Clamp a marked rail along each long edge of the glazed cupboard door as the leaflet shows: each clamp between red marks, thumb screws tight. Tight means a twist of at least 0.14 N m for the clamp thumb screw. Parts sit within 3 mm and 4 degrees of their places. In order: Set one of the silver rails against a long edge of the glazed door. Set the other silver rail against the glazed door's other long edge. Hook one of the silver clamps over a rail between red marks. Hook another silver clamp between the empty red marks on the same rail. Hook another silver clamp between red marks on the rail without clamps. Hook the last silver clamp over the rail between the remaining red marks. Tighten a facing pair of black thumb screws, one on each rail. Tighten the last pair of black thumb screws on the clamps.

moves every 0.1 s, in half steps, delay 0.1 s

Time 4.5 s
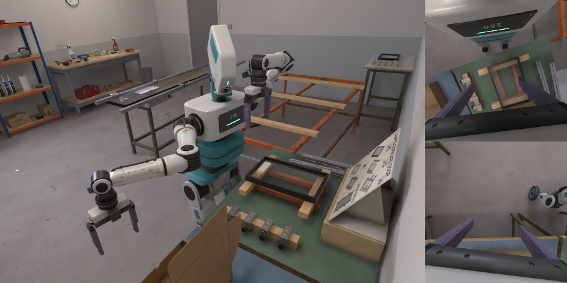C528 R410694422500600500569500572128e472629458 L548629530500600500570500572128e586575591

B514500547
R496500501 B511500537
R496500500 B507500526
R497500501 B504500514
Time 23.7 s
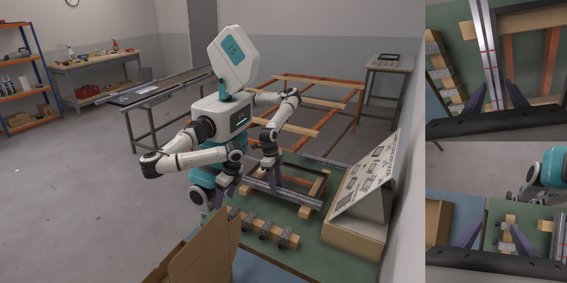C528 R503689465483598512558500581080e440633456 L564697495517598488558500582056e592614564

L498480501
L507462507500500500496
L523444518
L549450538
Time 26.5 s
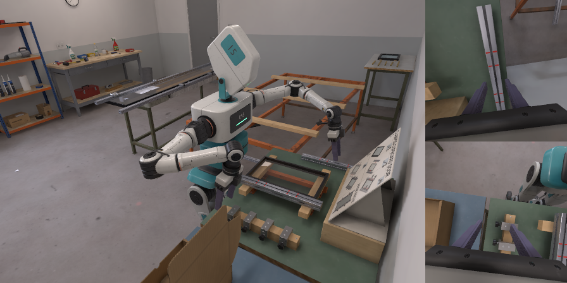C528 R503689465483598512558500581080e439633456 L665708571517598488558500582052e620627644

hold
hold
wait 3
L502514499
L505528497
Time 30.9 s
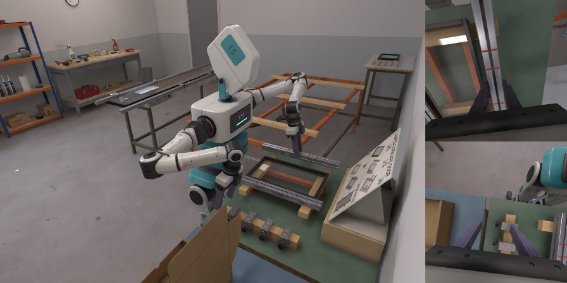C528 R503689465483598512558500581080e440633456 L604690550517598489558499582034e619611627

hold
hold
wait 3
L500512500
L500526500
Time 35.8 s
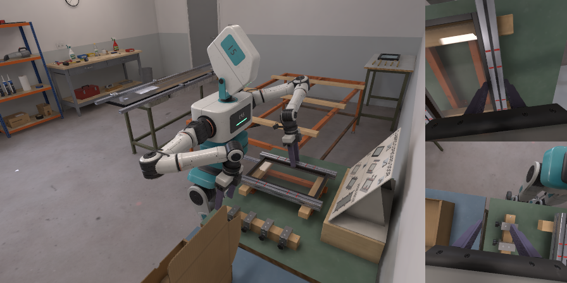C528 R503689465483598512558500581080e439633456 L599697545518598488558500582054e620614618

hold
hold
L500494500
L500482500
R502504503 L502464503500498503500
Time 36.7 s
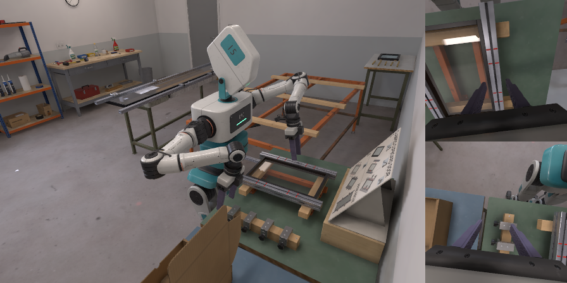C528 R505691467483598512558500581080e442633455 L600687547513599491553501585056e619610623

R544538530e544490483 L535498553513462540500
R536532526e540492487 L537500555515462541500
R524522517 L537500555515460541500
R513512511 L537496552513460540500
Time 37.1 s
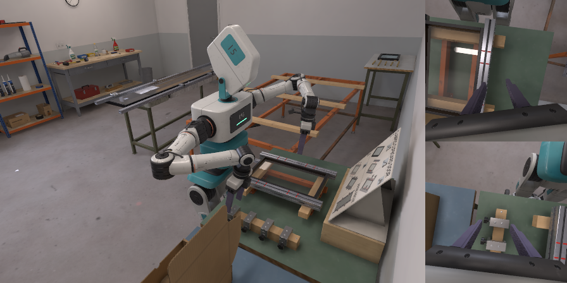C528 R514699473483598512557500582080e453631451 L609685559481598500524504597056e620616636

R503506505 L536496551513462540500
L536496551516462540500
L538496549516460540500
L537496545514464537500
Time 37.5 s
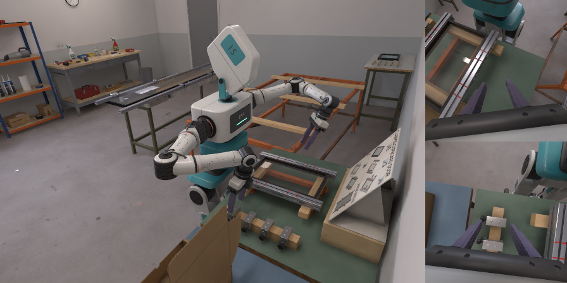C528 R515700474483598512557500582080e453631451 L616684569455589501497498600056e620621639

L531496540510470532500
L525496531510476525500
R500500500 L518496522507482517500e500504500
L511498512504488509500
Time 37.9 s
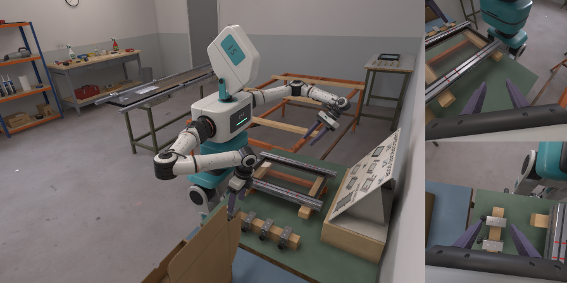C528 R515700474483598512557500582080e453631451 L623683579434575494474484595056e621626641

hold
L501502502501500502500
hold
L500500500
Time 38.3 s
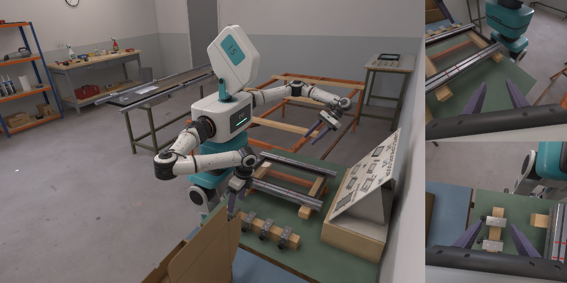C528 R515700474483598512557500582080e453631451 L624683580432573492471483594056e621626641

R500506500
R498516501
R495528503
R492540506
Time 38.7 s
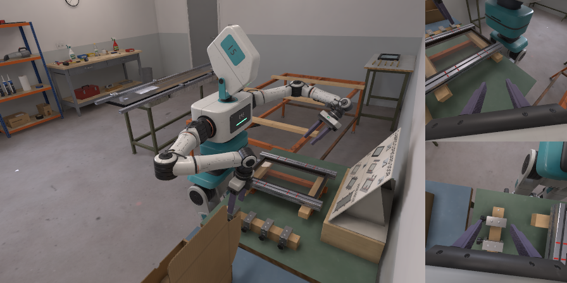C528 R515702474483598512557500582080e453631450 L624683580432573493471482594056e621626640

R492544506
R495534503
R497520502
R498508501
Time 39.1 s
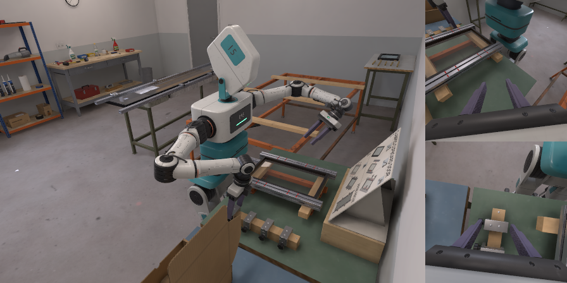C528 R514710475483598512557500582080e452634451 L624683580432573493471483594056e621626640

hold
hold
R500500500500500500475
hold
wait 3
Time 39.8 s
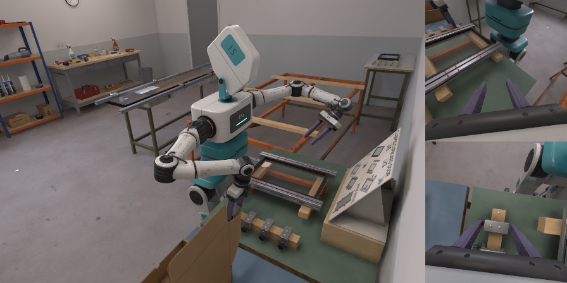C528 R513711476483598512557500582072e452634451 L624683580432573493471483594056e621626640

hold
hold
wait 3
R500486500
R502468499
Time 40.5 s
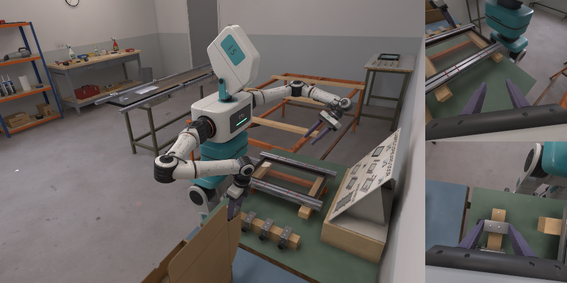C528 R513711476483598512557500582067e452634451 L624683580432573493471483594056e621626640

R503440500
R501416502
R505404504500504500500
R510406507501512502500
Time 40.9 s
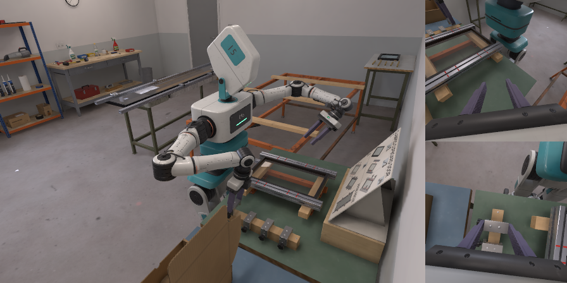C528 R514699476484598512558500582067e451632451 L624683580432573493471482594056e621626640

R526426516501524502500e531468495
R544448528501538502500
R563470541500554500500
R579488549500570500500
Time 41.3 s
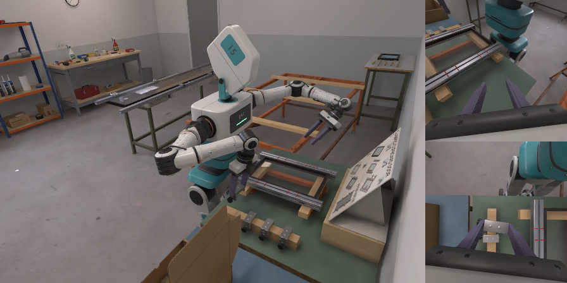C528 R519683479485598515571500570067e457626450 L624683580432573493471483594056e621626640

R595496558500584500500
R607500564499592498500e578470499
R612500565500596497500e580468505
R611500563500596497500e584468511
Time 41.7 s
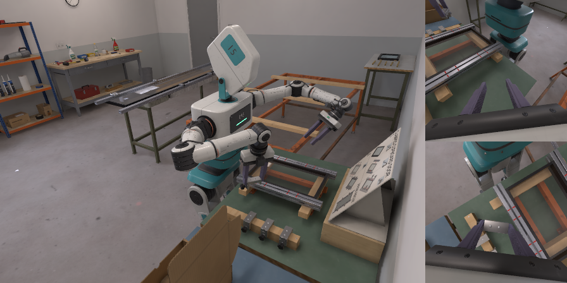C528 R539681491495598520598501518067e473620449 L624683580432573493471482594056e621626640

R611500563500598497500e590466520
R613500562500598497500e593464527
R612500560500596497500e597460539
R611500559500596497500
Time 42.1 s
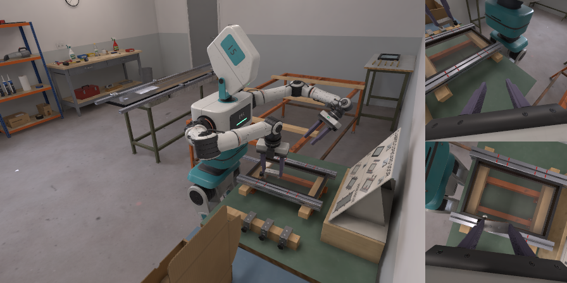C528 R563681505510598517585501448067e493612453 L624683580432573493471482594056e621626640

R611500559500598497500
R609498557499598498500
R609498557498596497500
R607500557498596497500
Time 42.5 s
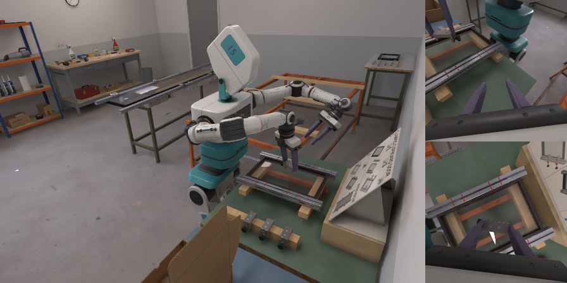C528 R590681520519598504520500402067e522602473 L624683580432573493471482594056e621626640

R599500553500588497500e584482612
R587500546500578497500e571496607
R570504536499564496500
R551512527498550497500
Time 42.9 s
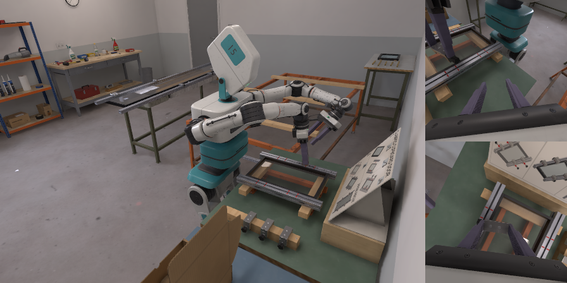C528 R608681530518598493464500407067e536601491 L625683580432573493471483594056e621626640

R530520515499528498500
R512526504499510498500
R503518498500502497500
hold
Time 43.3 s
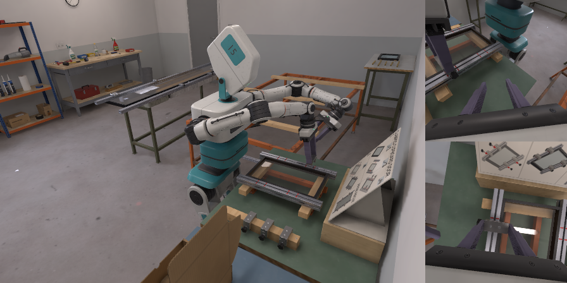C528 R615686534517598487442499418067e542605501 L625683580432573493471483594056e621626640

hold
hold
hold
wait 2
R501510504
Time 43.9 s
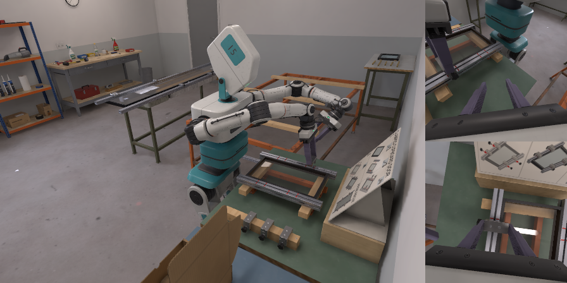C528 R615686533517598488442500418067e542605501 L624683580432573493471483594056e621626640

R500522507
R501530504
R500532500
R499528498
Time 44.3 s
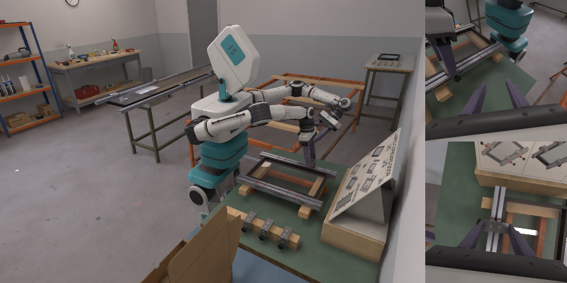C528 R615691534517598488442500418067e543607501 L624683580432573493471483594056e621626640

R500520500500500500510
R500510500500500500509
hold
hold
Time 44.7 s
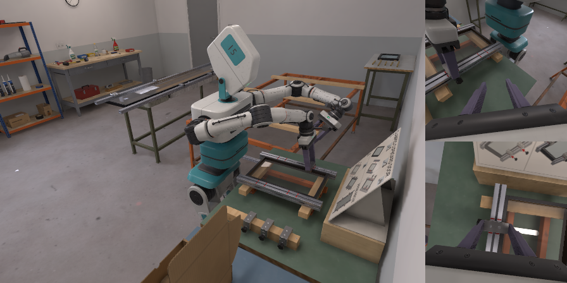C528 R615695534517598488442500418068e544609501 L624683580432573493471483594056e621626640

hold
hold
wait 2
R500484500
R498466497500500500504
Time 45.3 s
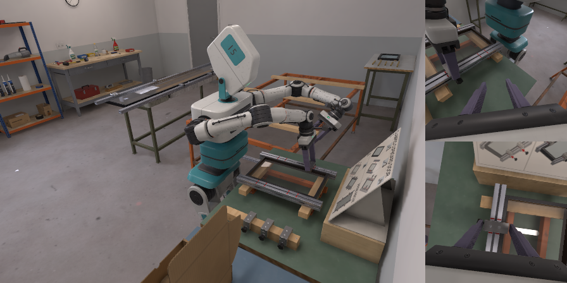C528 R615694534517598488442500418076e544608501 L624683580432573493471483594056e621626640

R481448484
R459442470
R429460445
R405486425
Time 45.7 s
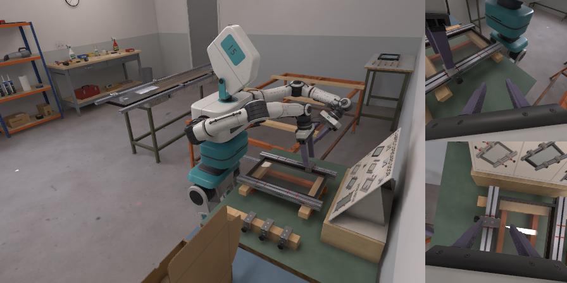C528 R606683528518598488443500418080e536600492 L625683580432573493471483594056e621626640

R395500415
R393502414e408474416
R391502413e400480421
R391502413e392490427
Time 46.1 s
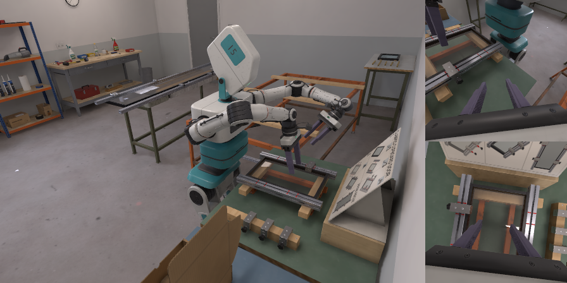C528 R583683509518598488443501418080e515594473 L624683580432572493471483594056e621626640

R391502416
R391502416
R391502413
R393502412
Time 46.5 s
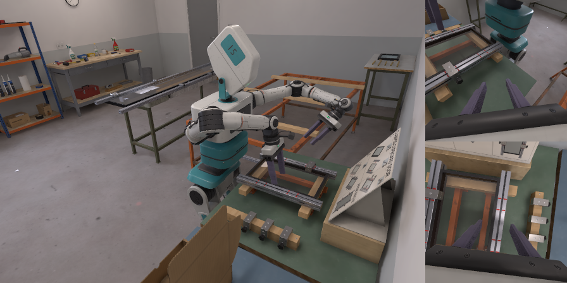C528 R560683491519598488443501418080e487597459 L624683580432572493471483594056e621626640

R391502413
R393504414
R398514418e364600489
R409530427e382610500
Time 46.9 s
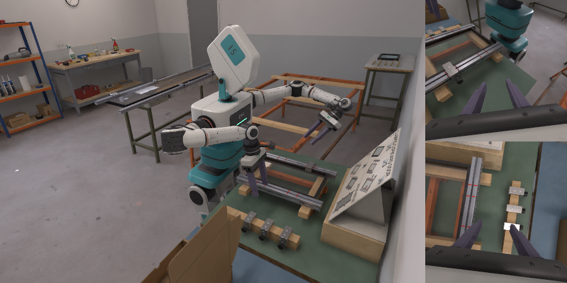C528 R540684475519598488443501418080e462607453 L624683580432572493471483594056e621626640

R437556449e424582507
R467574474e466554504
R487566489e493530500
R497546495
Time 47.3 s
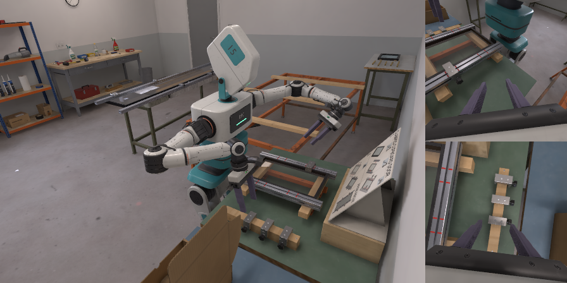C528 R528697466518598488443500418080e444628454 L625683580432573493471483594056e621626640

R499522498
hold
R500500500
hold
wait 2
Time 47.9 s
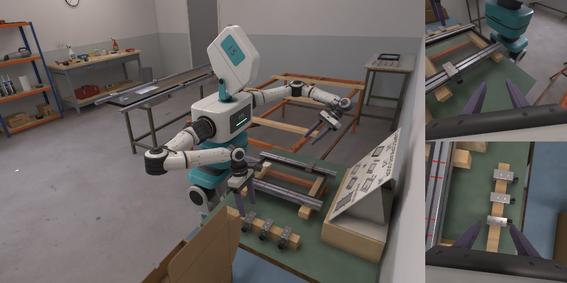C528 R528700466517598488442500418080e444628454 L624683580432573493471483594056e621626640

hold
R502510499
R504522495
R507538493e508510494
R509546491e513510494
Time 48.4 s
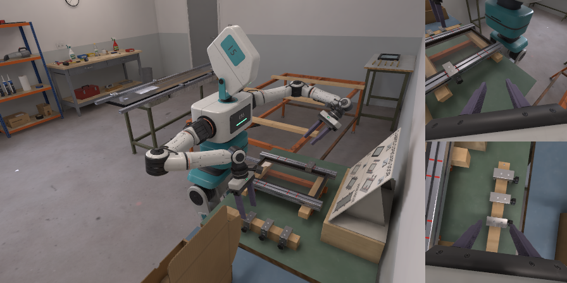C528 R529705465517598488442500418080e446629453 L624683580432573493471483594056e621626640

R507540493e511506495
R504528495
R502514499
hold
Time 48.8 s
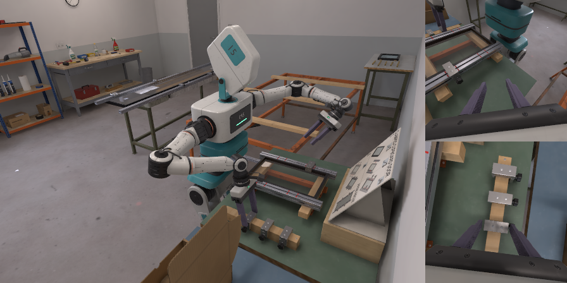C528 R530711464517598488442500418080e447630453 L624683580432573493471483594056e621626640

hold
R500500500500500500475
hold
hold
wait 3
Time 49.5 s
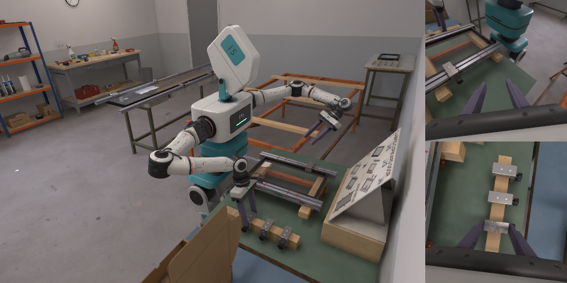C528 R530711464517598488442500418067e448630452 L624683580432573493471483594056e621626640

hold
hold
R500484500
R500466500
R502440499
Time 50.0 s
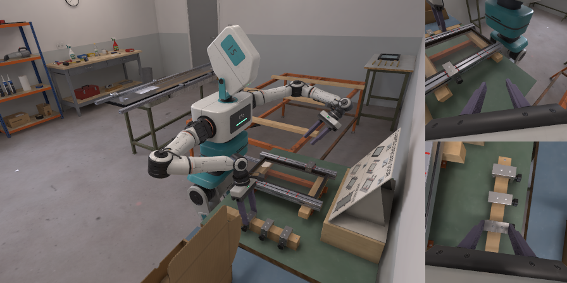C528 R530709464517598488442500418067e447630453 L624683580432573493471482594056e621626640

R500418500
R503404505500496500500
R508406511500490500500
R516426526501476502500
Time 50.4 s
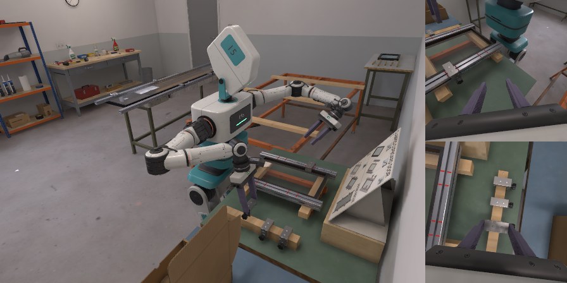C528 R531691465518598488444500417067e446628453 L624683580432573493471483594056e621626640

R525448541501460502500
R536470558500444500500e537462493
R545486571499432498500
R551496586500420500500
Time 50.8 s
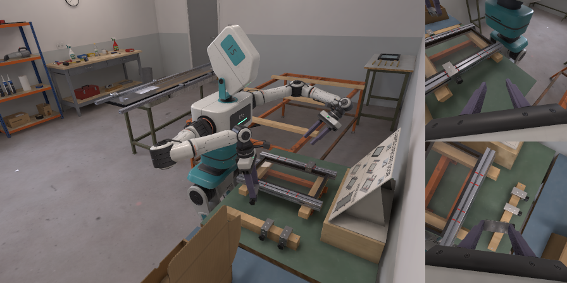C528 R537681475520598495475500403067e452621452 L624683580432573493471483594056e621626640

R557500597500410500500
R559500600502404499500
R560500602502404499500e604472502
R557500602502404499500e613476511
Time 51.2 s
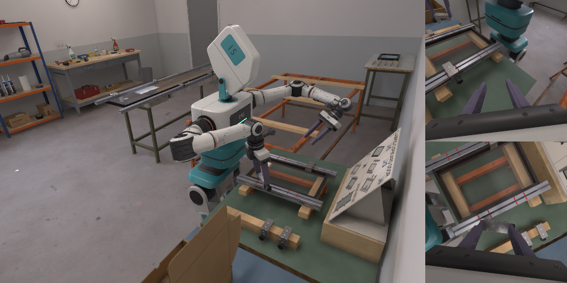C528 R551681498518598510550500414067e476612451 L624683580432573493471482594056e621626640

R556498600502404499500e619486519
R556500600502404499500e623498528
R557500597502404499500e625504538
R557500597502404499500e625510551
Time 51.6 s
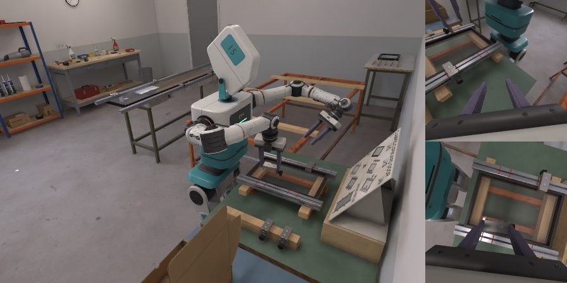C528 R561681518507598519592500461067e496610455 L624683580432573493471482594056e621626640

R556500595502404499500e621514564
R553500595500404497500
R554498594500406497500
R550500587500412497500
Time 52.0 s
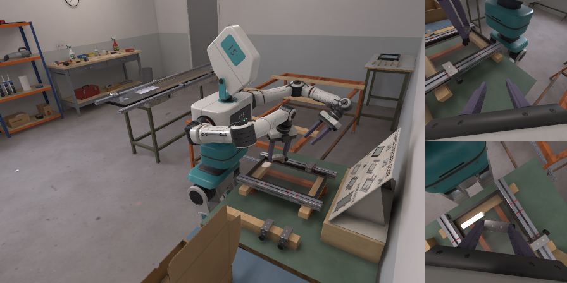C528 R574681538493598520595500532067e523613468 L625683580432573493471482594056e621626640

R544502576502422499500
R536506558502438499500
R528512544500452497500
R517520524500472497500
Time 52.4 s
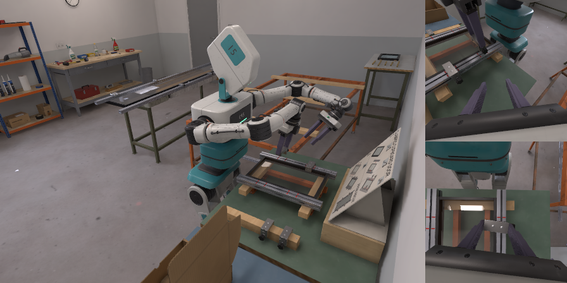C528 R583682555483598513562500579067e543618491 L625683580432573493471483594056e621626640

R506526508499490498500
R500518500
hold
hold
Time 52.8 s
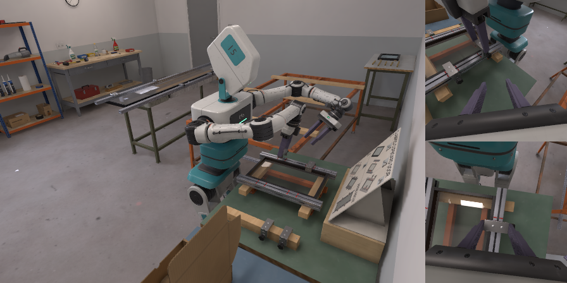C528 R584686556483598512558500581067e544620493 L624683580432573493471483594056e621626640

hold
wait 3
R501512502
R501524502
R501532502
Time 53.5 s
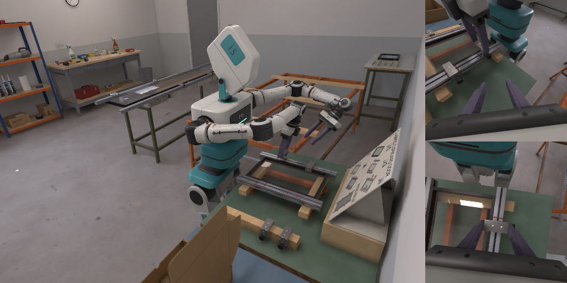C528 R584688556483598512558500581067e544620493 L624683580432573493471483594056e621626640

R500534500
R500528500e502510499
R500520500500498500510e500502500
hold
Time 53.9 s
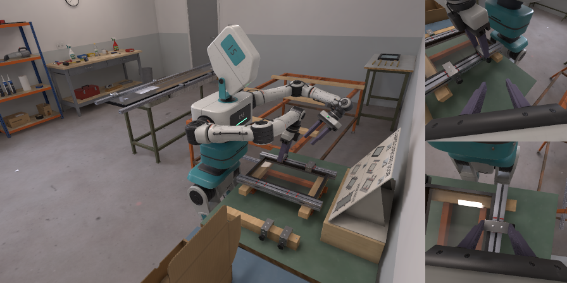C528 R584695556483598512558500582067e545624493 L624683580432573493471483594056e621626640

hold
hold
hold
hold
R500486500
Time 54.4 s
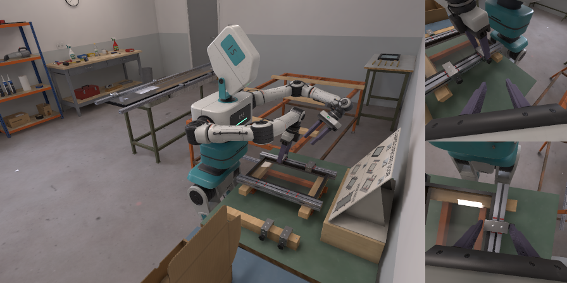C528 R584695556483598512557500582077e545624493 L624683580432573493471483594056e621626640

R498468497500500500503
R492450479499502498500
R483442456498500497500
R469460419495500493500
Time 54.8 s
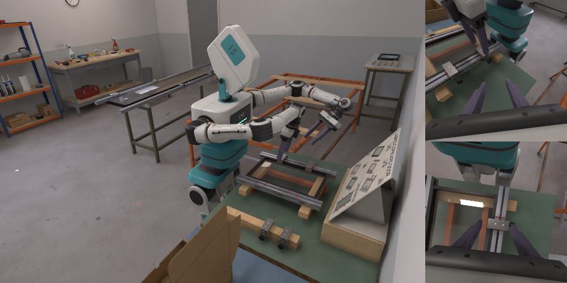C528 R583687553484598511558500581080e544620491 L625683580432573493471483594056e621626640

R457486388493500490500
R451500373493500490500
R450502371493500490500e408490408
R451502373491500491500
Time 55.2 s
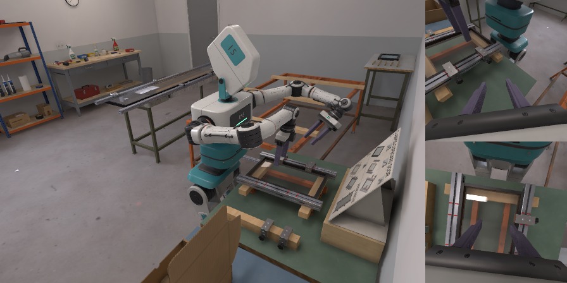C528 R572683525493600506558499581080e524616468 L624683580432573493471483594056e621626640

R452500374490500490500
R451500373490500490500
R451500373491500491500
R451502373491500491500
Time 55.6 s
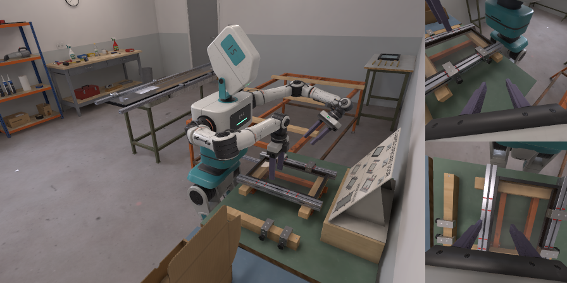C528 R563683501501600501558499581080e506617456 L624683580432573493471483594056e621626640

R451502373490500490500e382514469
R451500373490500490500
R452500374490500490500
R455512382491500491500
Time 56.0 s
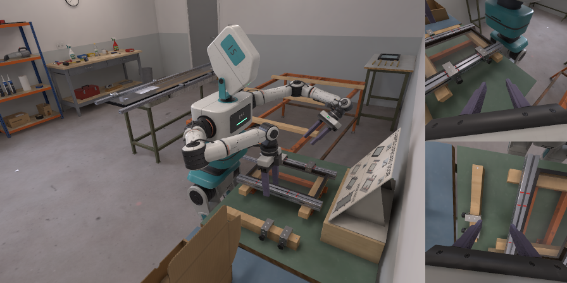C528 R552683473509599495558499582080e480621449 L624683580432573493471483594056e621626640

R460528396493500493500
R473554431494500495500
R487572465
R496564488
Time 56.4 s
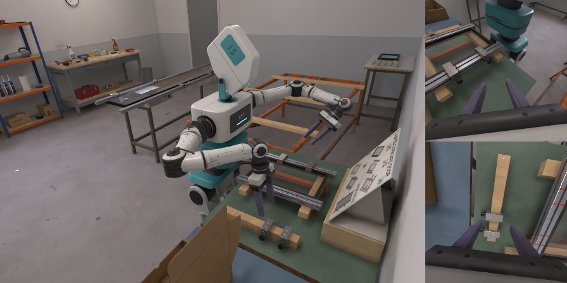C528 R545692455514599491558499582080e462628449 L624683580432573493471483594056e621626640

R500542497e497504500
R501520502
hold
hold
